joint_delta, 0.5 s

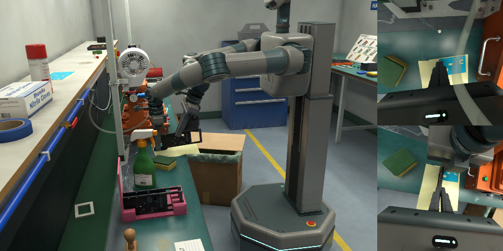R joints 84 -13 -95 80 61 -94 88, 600 193 85, 40 -12 -91, 5 -99 16, 5. L joints 95 26 -119 80 99 -65 57, 695 186 18, 1 1 -100, 11 -99 -1, 0. Torso joints 625. Base. Camera 710 1640 632, -10 -94 -33, -99 12 -3

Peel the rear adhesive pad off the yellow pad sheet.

R487494493490493517525495 L495498503491508498493499 T504 B500500500
